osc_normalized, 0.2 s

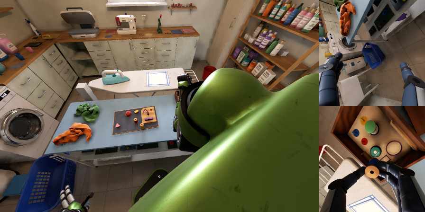R 393 -782 162, 3 -27 -96, -12 95 -27, 23, tips 0 -20 144, 12 20 146, -12 20 146. L 368 250 142, 72 8 -69, -69 -7 -72, 126, tips 0 75 145, 12 -74 147, -12 -74 147. Base. Head -48 52. Camera 82 -58 855, 41 -46 -79, -74 -67 0

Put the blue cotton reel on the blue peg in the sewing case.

[-0.169, -0.237, -0.044, 0.018, -0.007, 0.009, 0.87, 0.000, 0.000, 0.000, 0.000, 0.000, 0.000, 0.000, 0.000, 0.000, 0.000, -0.002, 0.000, 0.000, 0.000, 0.000, -1.00, 0.000, 0.000, 0.000, 0.000, 0.000, 0.000, 0.000, 0.000, 0.000, 0.000, 0.000, 0.000, 0.000, 0.000]
